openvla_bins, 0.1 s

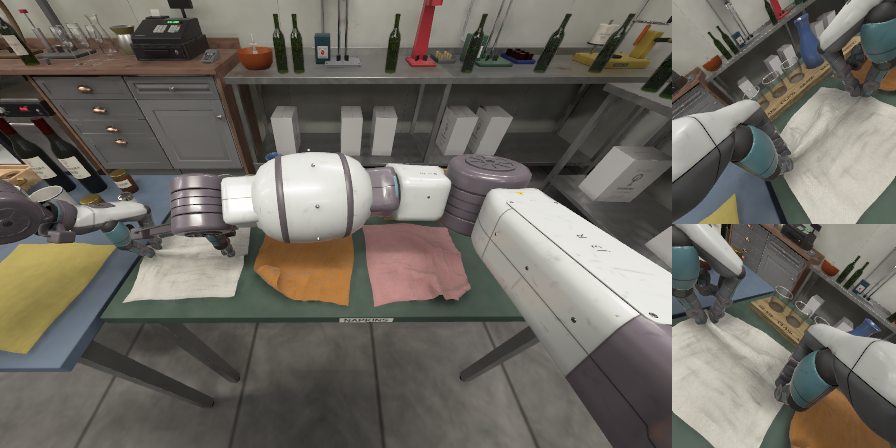R -263 52 593, -5 70 71, -27 -70 67, 0, tips 21 39 153, 27 53 151, 9 55 79. L -453 56 590, 5 70 71, -26 70 -67, 0, tips 23 -47 154, 26 -65 155, 9 -56 79. Base. Head 0 46. Camera 1334, 0 -70 -72

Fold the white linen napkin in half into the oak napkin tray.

128 126 125 128 136 136 0 128 128 128 128 128 128 128 128 128 128 124 126 129 120 119 0 128 128 128 128 128 128 128 128 128 128 128 128 128 128
